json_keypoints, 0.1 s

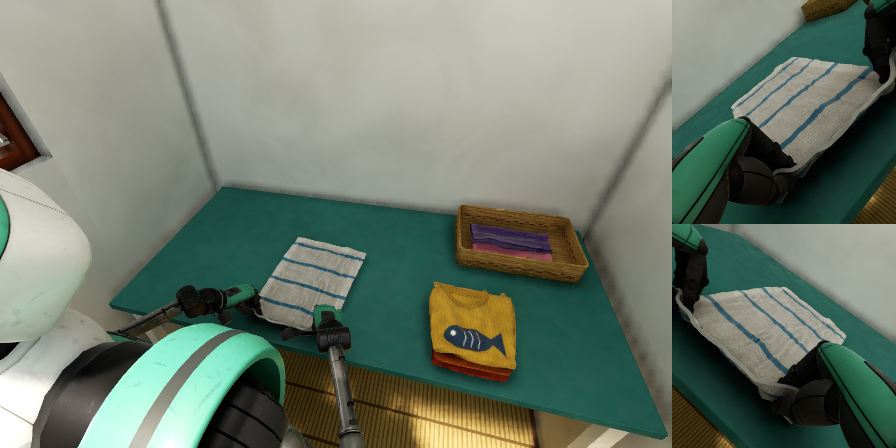R 446 -113 833, 11 24 -96, 93 31 18, 0, tips 14 40 126, 20 54 127, 3 52 127, -13 49 122, -28 51 110. L 451 82 832, 14 -18 -97, -93 31 -19, 0, tips 14 -41 125, 23 -51 126, 3 -50 126, -12 -48 122, -28 -51 110. Base. Camera -52 -361 1651, 74 26 -62, 31 -95 -4
{"right": {"points": [432.8, -142.0, 948.6, 436.6, -116.3, 831.0, 455.2, -110.2, 834.6], "thumb": [13.9, 39.7, 125.7], "index": [20.5, 54.1, 126.7], "middle": [3.4, 52.3, 126.7], "ring": [-12.7, 48.7, 121.7], "little": [-28.0, 50.7, 109.5]}, "left": {"points": [434.2, 103.3, 948.9, 441.5, 84.8, 830.2, 460.1, 78.7, 833.9], "thumb": [13.9, -40.5, 124.5], "index": [23.2, -50.6, 125.8], "middle": [3.2, -49.8, 126.2], "ring": [-12.4, -48.5, 121.8], "little": [-27.5, -50.8, 109.6]}, "base": [0.0, 0.0, 0.000]}

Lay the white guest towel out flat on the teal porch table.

{"right": {"points": [431.8, -140.3, 949.4, 433.6, -117.8, 831.1, 452.3, -111.5, 834.3], "thumb": [14.9, 38.6, 124.1], "index": [21.5, 55.5, 125.6], "middle": [4.4, 55.0, 125.1], "ring": [-12.7, 54.8, 122.2], "little": [-28.0, 57.4, 109.5]}, "left": {"points": [433.9, 101.2, 949.2, 439.0, 85.2, 830.0, 457.7, 79.0, 833.3], "thumb": [15.3, -38.7, 124.6], "index": [20.8, -55.6, 125.3], "middle": [4.2, -55.2, 125.1], "ring": [-12.5, -55.4, 121.8], "little": [-27.7, -58.3, 109.7]}}
